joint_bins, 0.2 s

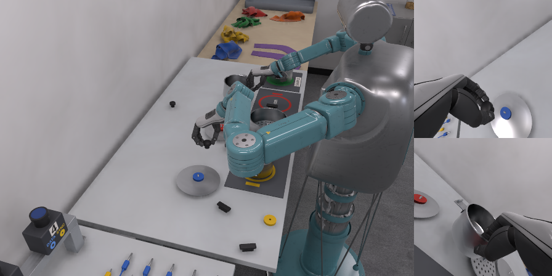R joints 67 65 -85 117 18 -42 69, 523 -247 967, 31 7 -95, 92 23 32, 0, tips 15 36 124, 21 48 125, 4 52 125. L joints 80 64 -79 131 46 -95 93, 442 296 1036, 0 -1 -100, -87 -50 0, 22, tips 16 -28 125, 22 -64 126, 4 -64 126. Torso joints 361. Base. Camera -79 1145 1796, 42 -68 -60, -85 -52 0

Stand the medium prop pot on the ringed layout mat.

122 153 127 141 130 141 125 1 128 128 128 128 128 128 128 128 128 128 128 128 128 128 128 128 18 128 128 128 128 128 128 128 128 128 128 128 128 128
